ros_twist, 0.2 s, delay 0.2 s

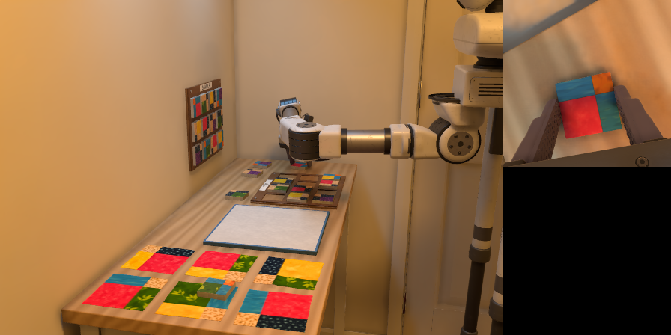R 681 -398 820, -11 -40 -91, -96 27 -1, 55. Base. Camera 414 1336 1283, 24 -93 -26, -97 -24 -1

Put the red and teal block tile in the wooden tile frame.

twist: {linear: {x: 0.004, y: 0.034, z: 0.095}, angular: {x: 0.00, y: 0.01, z: 0.32}}
gripper: {position: 0.045}
cmd_vel: {linear: {x: 0.000, y: 0.000}, angular: {z: 0.00}}
